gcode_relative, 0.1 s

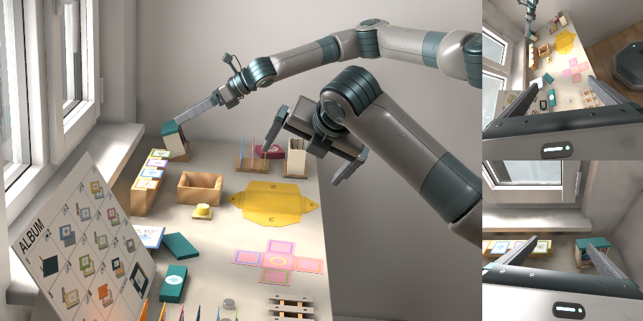R 683 -755 167, 77 -30 -56, -44 -89 -12, 128. L 656 56 338, -7 -73 -68, -84 41 -36, 128. Base. Camera 1132 1141 784, -29 -89 -36, -95 29 6

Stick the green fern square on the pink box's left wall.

T1 G91 G1 X9.0 Y8.0 Z0.4 A-0.4 B1.1 C0.8 S128.0
